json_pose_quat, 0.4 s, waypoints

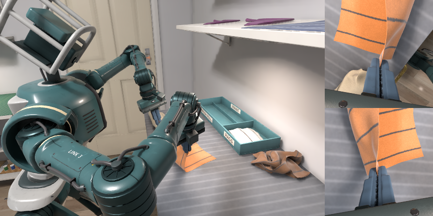R 438 -125 94, 10 35 -93, 93 30 21, 2. L 366 98 94, 21 -2 -98, -93 -30 -20, 2. Base. Camera 303 -709 498, 10 92 -39, 99 -13 -7
{"right": {"position": [0.438, -0.125, 0.094], "rotation": [0.062, -0.568, -0.803, -0.172], "gripper": 0.002}, "left": {"position": [0.366, 0.098, 0.094], "rotation": [0.055, -0.802, 0.587, -0.092], "gripper": 0.002}, "base": [0.000, 0.000, 0.000]}

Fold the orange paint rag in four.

{"right": {"position": [0.458, -0.118, 0.085], "rotation": [0.100, -0.578, -0.801, -0.119], "gripper": 0.000}, "left": {"position": [0.388, 0.106, 0.084], "rotation": [0.005, -0.807, 0.588, -0.055], "gripper": 0.000}}
